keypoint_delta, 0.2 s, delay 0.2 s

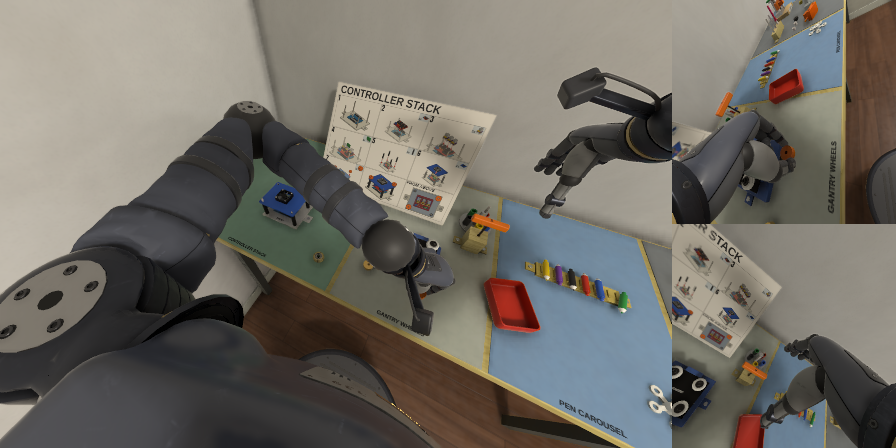R 355 267 277, 0 100 0, 45 0 89, 96, tips 15 -12 123, 21 106 124, 4 106 125, -13 107 122, -28 104 102. L 179 467 167, 0 100 0, -99 0 -17, 8, tips 15 -32 125, 15 -65 126, 6 -43 66, -10 -41 59, -22 -41 53. Head 27 53. Camera 1360, 0 80 60, 100 0 0

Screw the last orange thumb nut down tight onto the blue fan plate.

R500500500 L443483562510499493488499507t500491497i501509498m500499498r500500499l500500500
